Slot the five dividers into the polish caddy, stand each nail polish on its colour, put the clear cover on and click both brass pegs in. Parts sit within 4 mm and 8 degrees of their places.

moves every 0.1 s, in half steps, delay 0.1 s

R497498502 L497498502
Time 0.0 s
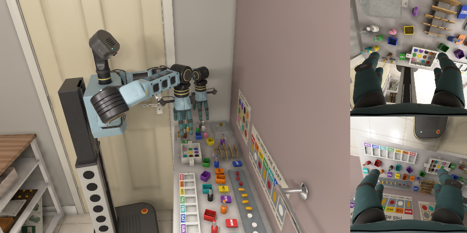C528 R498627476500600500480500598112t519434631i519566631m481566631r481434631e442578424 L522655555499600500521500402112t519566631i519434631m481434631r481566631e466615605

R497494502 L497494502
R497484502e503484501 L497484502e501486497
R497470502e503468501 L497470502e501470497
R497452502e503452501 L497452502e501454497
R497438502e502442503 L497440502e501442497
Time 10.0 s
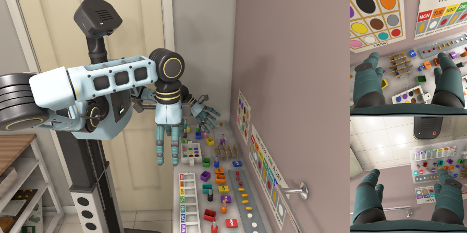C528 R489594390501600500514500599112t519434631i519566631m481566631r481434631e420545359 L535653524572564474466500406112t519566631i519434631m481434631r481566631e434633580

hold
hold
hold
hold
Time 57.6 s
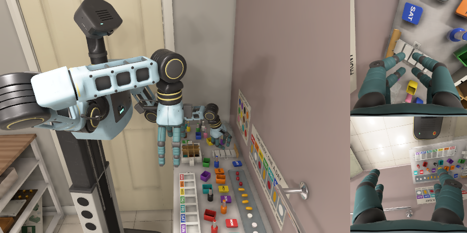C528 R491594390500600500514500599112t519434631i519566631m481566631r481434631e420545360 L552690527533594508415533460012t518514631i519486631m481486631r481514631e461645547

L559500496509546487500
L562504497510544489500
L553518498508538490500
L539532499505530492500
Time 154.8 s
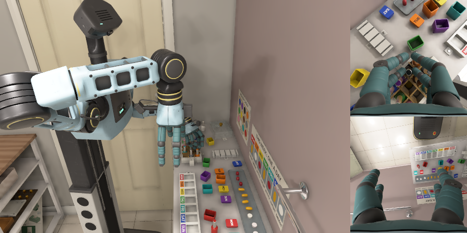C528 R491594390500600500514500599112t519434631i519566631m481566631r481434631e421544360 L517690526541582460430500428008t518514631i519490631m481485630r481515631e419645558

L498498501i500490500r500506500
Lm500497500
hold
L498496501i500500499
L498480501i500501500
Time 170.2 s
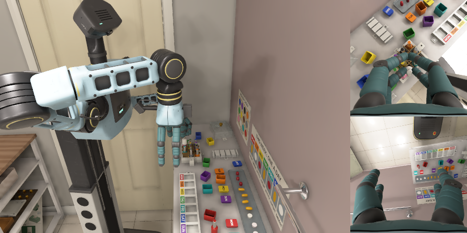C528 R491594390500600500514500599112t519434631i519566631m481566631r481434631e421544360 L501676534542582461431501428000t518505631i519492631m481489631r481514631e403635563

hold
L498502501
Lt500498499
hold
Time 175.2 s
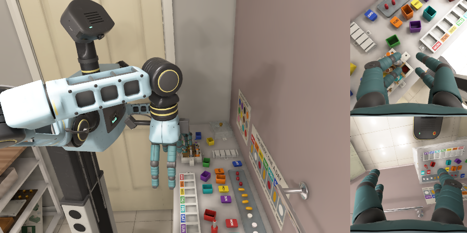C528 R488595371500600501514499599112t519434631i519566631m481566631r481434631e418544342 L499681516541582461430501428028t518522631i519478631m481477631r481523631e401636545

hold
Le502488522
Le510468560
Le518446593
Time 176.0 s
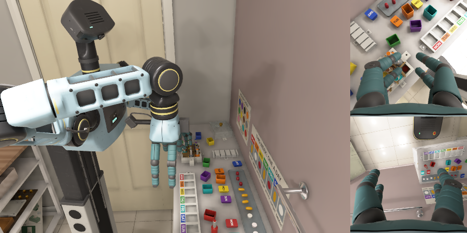C528 R488594372500600500514500599112t519434631i519566631m481566631r481434631e418544342 L499681517541582461430501428028t518522631i519478631m481477631r481523631e405625561

L496500500e566412582
L498500497e568422566
L503500479e557460538
L509500454500500500500e546508509
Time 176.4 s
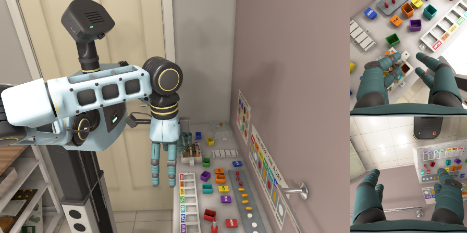C528 R488594372500600500514500599112t519434631i519566631m481566631r481434631e418544342 L499681516541582460430500428028t518522631i519478631m481477631r481523631e415611576

L515500422e539558480
L522498396
L528498376
L530496368
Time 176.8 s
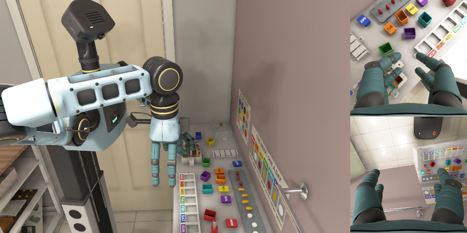C528 R488594372500600500514500599112t519434631i519566631m481566631r481434631e418544342 L502682503541582461431500428028t518522631i519478631m481477631r481523631e422617574

L532496364
L531496362
L530496363
L530496363
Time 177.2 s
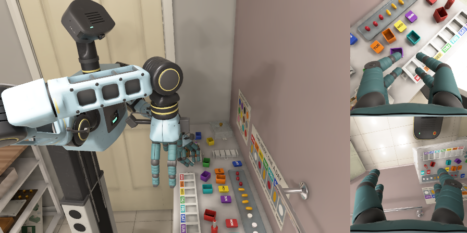C528 R488594372500600500514500599112t519434631i519566631m481566631r481434631e418544342 L509682478541582461431500428028t518522631i519478631m481477631r481523631e433640554

L530496363
L531496365
L529498366499500498500
L529498366e555518385
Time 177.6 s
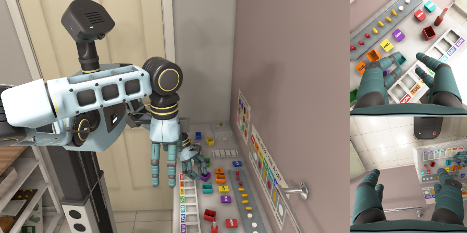C528 R488594372500600500514500599112t519434631i519566631m481566631r481434631e418544342 L514682458541582461430500428028t518522631i519478631m481477631r481523631e440647539

L529498366
L530498368
L530498368
L530500368
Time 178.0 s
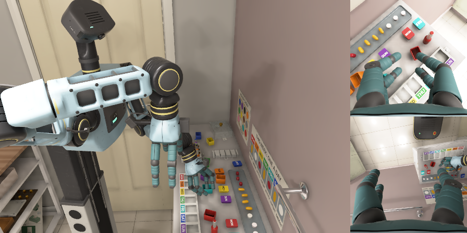C528 R488594372500600500514500599112t519434631i519566631m481566631r481434631e418544342 L520682432541582461430500428028t518522631i519478631m481477631r481523631e451649514

L527500367e560466396
L525504375e573454414
L520514405e569456440
L516524438e552464463
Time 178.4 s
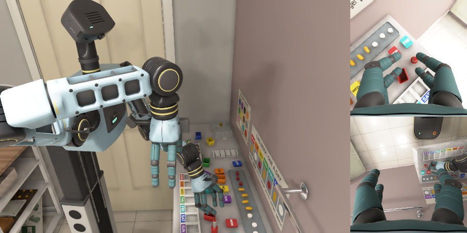C528 R488594372500600500514500599112t519434631i519566631m481566631r481434631e418544342 L524682413541582461430501428028t518522631i519478631m481477631r481523631e459645501

L507520470e529480482
L501512490e515490493
hold
hold
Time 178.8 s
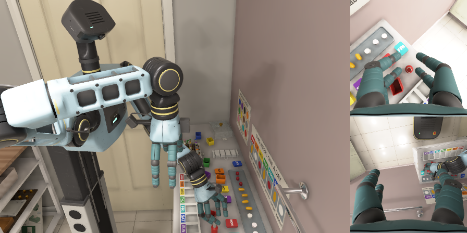C528 R488594372500600500514500599112t519434631i519566631m481566631r481434631e418544342 L525685407541582460430500428028t518522631i519478631m481477631r481523631e465640496

hold
hold
hold
hold
L498498504
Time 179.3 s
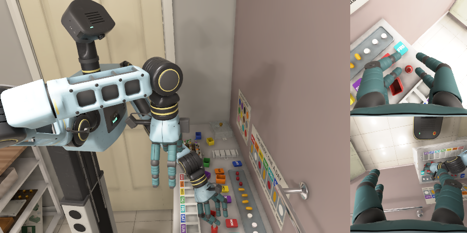C528 R488594372500600500514500599112t519434631i519566631m481566631r481434631e418544342 L525686407541582460430500429028t518522631i519478631m481477631r481523631e466640496

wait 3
L499510503t500494500i500505500m500505500r500495500
L500520504
L500528504t500494500i500505500m500505500r500495500
L499526503t500494500i500505500m500506500r500495500
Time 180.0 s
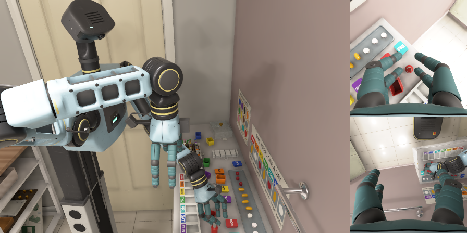C528 R488594372500600500514500599112t519434631i519566631m481566631r481434631e418544342 L525687407541582460430500428021t518518631i519481631m481480631r481520631e465640496

L498520501t500494500i500505500m500505500r500495500
Lt500494500i500505500m500505500r500495500
Lt500494500i500505500m500506500r500495500
Lt500494500i500505500m500505500r500495500
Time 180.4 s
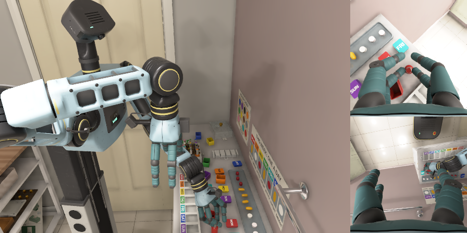C528 R488594372500600500514500599112t519434631i519566631m481566631r481434631e418544342 L526691407541582460430500429009t518511631i519486631m481486631r481514631e465640496

L499498503t500495500i500505500m500500499r500500499
Li500505500m500500499r500500499
Li500505500
Lt500497498i500504498m500506498r500494498
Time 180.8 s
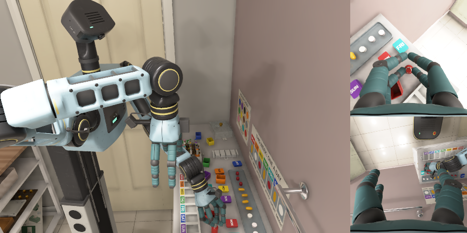C528 R488594372500600500514500599112t519434631i519566631m481566631r481434631e418544342 L526691407541582460430500429000t518505632i519491632m481487631r481514631e465640496

Lt500493496i500509495m500512496r500488496
Lt500496498i500504497m500507498r500493498
hold
hold
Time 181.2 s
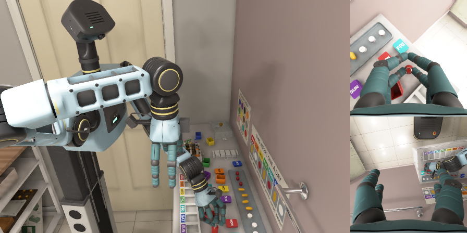C528 R488594372500600500514500599112t519434631i519566631m481566631r481434631e418544342 L526691407541582460430500429000t518504631i519492631m481488631r481513631e465640496

L497476502
L498452504
L496418512
L493402526t500498499
L484420564i500504498e501514558
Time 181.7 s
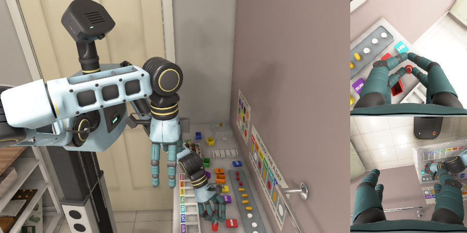C528 R488594372500600500514500599112t519434631i519566631m481566631r481434631e418544342 L526685407541582460430500429000t518504631i519492631m481488631r481513631e465640497

L476452600e488526590
L469482631e475530615
L466496642e465526624
L466502644e458516628
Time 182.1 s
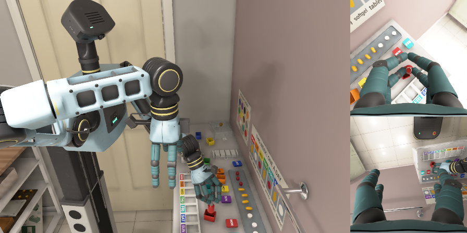C528 R488594372500600500514500599112t519434631i519566631m481566631r481434631e418544342 L522674424541582460430500428000t518504631i519492631m481488631r481513631e462645515

L467502643
L466504642
L466504642
L467502643
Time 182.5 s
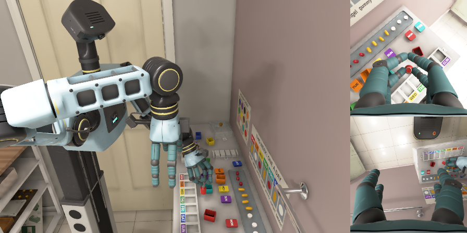C528 R488594372500600500514500599112t519434631i519566631m481566631r481434631e418545342 L518674444541582459430500428000t518504631i519492631m481488631r481513631e456646531

L466502644t500498499e448450635
L467504643i500503499
L467504643
L467504643
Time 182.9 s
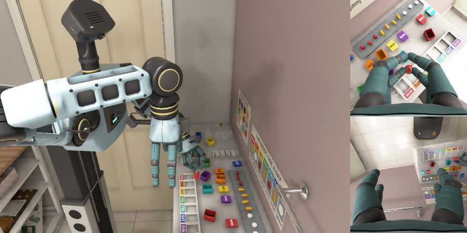C528 R488594372500600500514500599112t519434631i519566631m481566631r481434631e418545342 L512675468542581460430500428000t518505631i519492631m481488631r481513631e446639553

L466502642501500502500
L466502642
L468502641
L474502616e524310575
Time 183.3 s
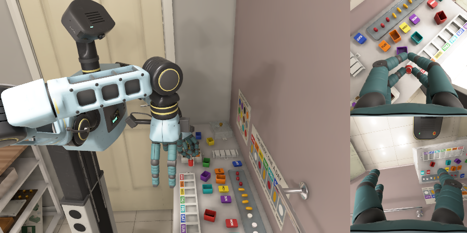C528 R488594372500600500514500599112t519434631i519566631m481566631r481434631e418544342 L507675492542582460431500428000t518504631i519491631m481488631r481513631e438619574

L477500580498502501500e518364540
L483500556e482436516
L484502553e441486504
L484508557e426506499
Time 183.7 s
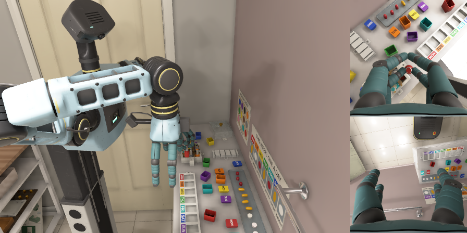C528 R489594373500600500514500599112t519434631i519566631m481566631r481434631e418544342 L504676509541582459430499428000t518504631i519491631m481488631r481513631e439595584

L486520556502500499500e439512496
L489524542e459514495
L494518525
hold
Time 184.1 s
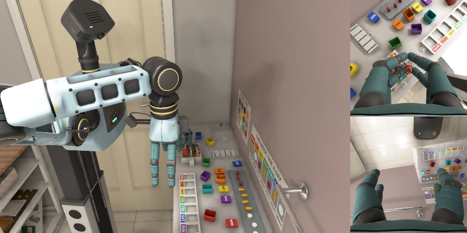C528 R488594372500600500514500599112t519434631i519566631m481566631r481434631e418544342 L502678518541582459430499429000t518504631i519491631m481488631r481513631e428596583

hold
hold
hold
hold
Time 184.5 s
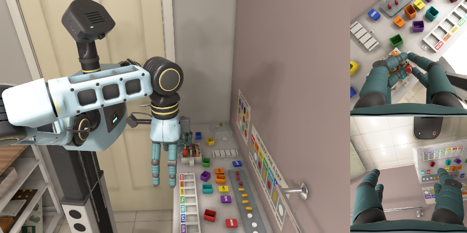C528 R489594372500600500514500599112t519434631i519566631m481566631r481434631e418544342 L502679519541582460430500429000t518504631i519491631m481488631r481513631e427597583

hold
L499500498
L498500497
hold
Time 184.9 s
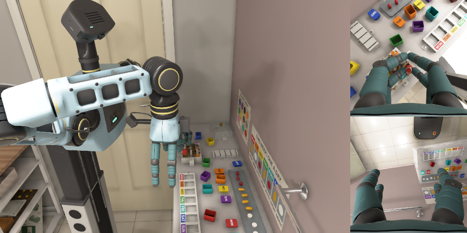C528 R488594372500600500514500599112t519434631i519566631m481566631r481434631e418544342 L501679519541582460430500428000t518504631i519491631m481488631r481513631e427597583

hold
L497498499
hold
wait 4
L500506504
